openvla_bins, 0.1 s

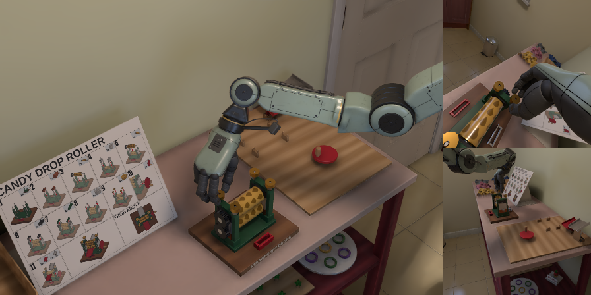R -6 111 1678, 0 76 66, -62 51 -59, 27, tips 19 33 149, 31 79 150, 8 79 149, -13 49 80. Base. Camera 1358, 0 -75 -66

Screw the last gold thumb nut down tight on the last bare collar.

128 128 129 128 115 116 59 128 128 128 128 128 128 128 128 128 128 128 128 128 128 128
